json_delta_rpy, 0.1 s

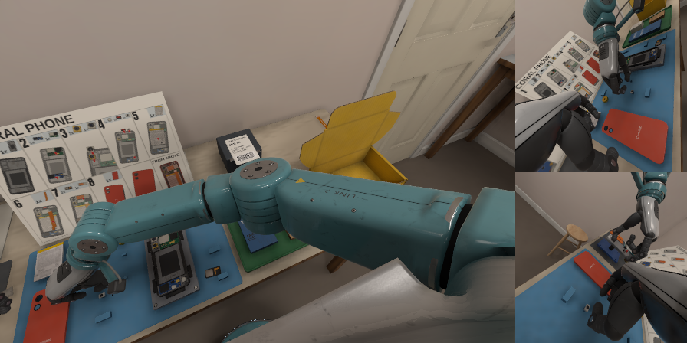R 357 260 45, 0 4 -100, 0 100 4, 7, tips 18 31 106, 18 63 108, 6 43 75. L 331 400 99, 0 0 -100, -82 57 0, 40, tips 15 -9 116, 15 -85 116, 6 -43 74. Base. Head -23 52. Camera 127 -29 587, 57 -24 -78, -39 -92 0

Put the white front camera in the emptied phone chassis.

{"right": {"position": {"x": -0.2, "y": 0.4, "z": -7.8}}, "left": {"grip": 0.42}}
